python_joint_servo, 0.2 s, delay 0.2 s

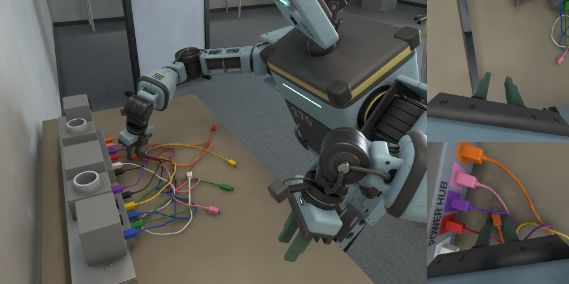R joints 111 44 -93 86 67 -84 105, 599 -333 15, 14 -25 -96, -87 -49 0, 24. L joints 151 79 -107 125 95 -81 26, 446 353 196, 27 -11 -96, -34 -94 1, 32. Torso joints 362. Base. Camera 739 675 680, -34 -77 -53, -91 41 0
right.servo_j([1.937, 0.775, -1.622, 1.508, 1.175, -1.475, 1.840])
right.gripper.move(0.024)
left.servo_j([2.631, 1.378, -1.875, 2.178, 1.658, -1.420, 0.453])
left.gripper.move(0.032)
torso.move(0.362)
base.move(0.000, 0.000, 0.000)

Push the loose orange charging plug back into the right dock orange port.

right.servo_j([1.937, 0.773, -1.621, 1.505, 1.180, -1.480, 1.836])
right.gripper.move(0.010)
